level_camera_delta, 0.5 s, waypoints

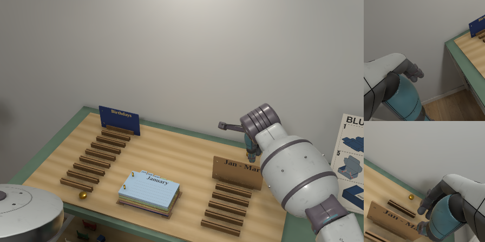R 229 818 911, 2 100 5, 35 -5 93, 14, tips 21 41 153, 34 75 155, 9 75 155. L -709 742 991, 0 100 0, -21 0 -98, 119, tips 21 13 152, 30 -130 154, 6 -130 154. Base. Camera 985, 0 61 80, 100 -1 0

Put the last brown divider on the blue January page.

R515517496504499499501t500499500i500500500m500500500 L500500500500500500500 B500500500
